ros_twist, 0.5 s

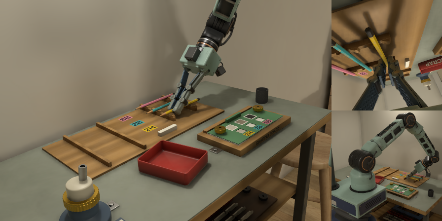R 560 35 36, 0 71 -71, -100 1 1, 7. Base. Camera -62 663 396, 67 -63 -39, -70 -71 -6

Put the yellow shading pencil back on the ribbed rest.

twist: {linear: {x: -0.002, y: 0.000, z: -0.007}, angular: {x: 0.00, y: 0.00, z: 0.00}}
gripper: {position: 0.022}
cmd_vel: {linear: {x: 0.000, y: 0.000}, angular: {z: 0.000}}
